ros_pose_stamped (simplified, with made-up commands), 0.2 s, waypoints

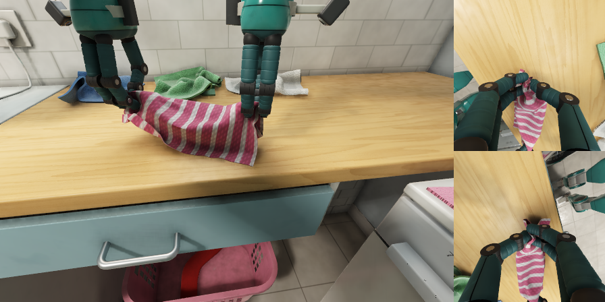R 450 -112 949, -4 1 -100, -92 39 4, 0, tips 0 -5 143, 12 3 144, -12 7 145. L 530 80 948, -2 0 -100, 91 -41 -1, 0, tips 0 7 143, 12 -9 145, -12 -9 145. Base. Head -11 35. Camera 195 -17 1059, 80 -16 -57, -19 -98 0
right_pose: {position: {x: 0.4504, y: -0.1118, z: 0.9494}, orientation: {x: 0.554, y: -0.833, z: -0.016, w: 0.010}}
right_gripper: {position: 0.0000}
right_thumb: {thumb_x: 0.0000, thumb_y: -0.0053, thumb_z: 0.1425}
right_index: {index_x: 0.0115, index_y: 0.0035, index_z: 0.1438}
right_middle: {middle_x: -0.0115, middle_y: 0.0072, middle_z: 0.1450}
left_pose: {position: {x: 0.5297, y: 0.0795, z: 0.9475}, orientation: {x: -0.840, y: -0.542, z: 0.008, w: 0.003}}
left_gripper: {position: 0.0000}
left_thumb: {thumb_x: 0.0000, thumb_y: 0.0071, thumb_z: 0.1432}
left_index: {index_x: 0.0115, index_y: -0.0094, index_z: 0.1447}
left_middle: {middle_x: -0.0115, middle_y: -0.0089, middle_z: 0.1452}
base: {forward: 0.0000, left: 0.0000, turn_left: 0.000}
head: {pan: -0.193, tilt: 0.609}

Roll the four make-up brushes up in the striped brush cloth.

right_pose: {position: {x: 0.4510, y: -0.1169, z: 0.9661}, orientation: {x: 0.557, y: -0.830, z: -0.016, w: 0.010}}
right_thumb: {thumb_x: 0.0000, thumb_y: 0.0131, thumb_z: 0.1317}
right_index: {index_x: 0.0115, index_y: -0.0095, index_z: 0.1367}
right_middle: {middle_x: -0.0115, middle_y: -0.0094, middle_z: 0.1372}
left_pose: {position: {x: 0.5299, y: 0.0723, z: 0.9588}, orientation: {x: -0.837, y: -0.547, z: 0.019, w: -0.008}}
left_thumb: {thumb_x: 0.0000, thumb_y: -0.0128, thumb_z: 0.1312}
left_index: {index_x: 0.0115, index_y: 0.0063, index_z: 0.1372}
left_middle: {middle_x: -0.0115, middle_y: 0.0073, middle_z: 0.1373}
base: {forward: 0.0001, left: 0.0000, turn_left: 0.000}
